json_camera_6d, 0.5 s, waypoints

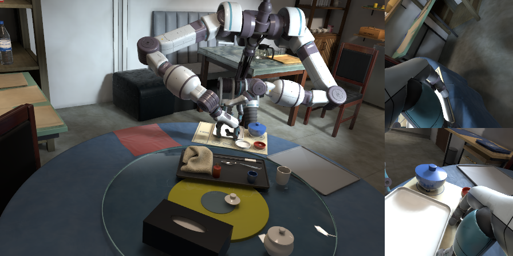R 181 46 1730, -5 76 64, 98 16 -11, 35, tips 23 20 153, 21 96 154, 8 54 93. L 215 -34 1898, -15 97 19, 98 17 -12, 38, tips 21 -18 153, 21 -98 154, 8 -54 93. Base. Camera 794, 9 -90 -43
{"right": {"position": [0.181, 0.046, 1.730], "rotation": [0.188, -0.627, 0.756, 0.981, 0.157, -0.114], "gripper": 0.035, "thumb": [0.023, 0.020, 0.153], "index": [0.021, 0.096, 0.154], "middle": [0.008, 0.054, 0.093]}, "left": {"position": [0.215, -0.034, 1.898], "rotation": [0.150, -0.165, 0.975, 0.978, 0.169, -0.122], "gripper": 0.038, "thumb": [0.021, -0.018, 0.153], "index": [0.021, -0.098, 0.154], "middle": [0.008, -0.054, 0.093]}, "base": [0.000, 0.000, 0.000]}

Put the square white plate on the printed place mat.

{"right": {"position": [0.181, 0.047, 1.726], "rotation": [0.197, -0.629, 0.752, 0.979, 0.161, -0.122], "gripper": 0.032, "thumb": [0.029, 0.023, 0.153], "index": [0.021, 0.096, 0.155], "middle": [0.008, 0.054, 0.093]}, "left": {"position": [0.215, -0.036, 1.902], "rotation": [0.157, -0.156, 0.975, 0.977, 0.168, -0.131], "gripper": 0.024, "thumb": [0.022, -0.026, 0.153], "index": [0.022, -0.090, 0.154], "middle": [0.009, -0.054, 0.086]}, "base": [0.000, 0.000, 0.000]}
